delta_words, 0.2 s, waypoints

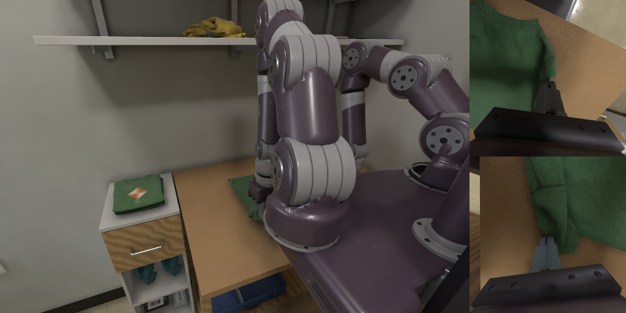R 386 524 628, 1 100 0, -77 1 63, 2. L 90 463 513, 0 100 1, -86 0 -52, 3. Base. Camera 1322, 0 46 89, 100 0 0

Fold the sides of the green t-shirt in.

R down 1 tipaway 0 close 2 L right 20 up 10 away 8 cw 5 close 3 B500500500
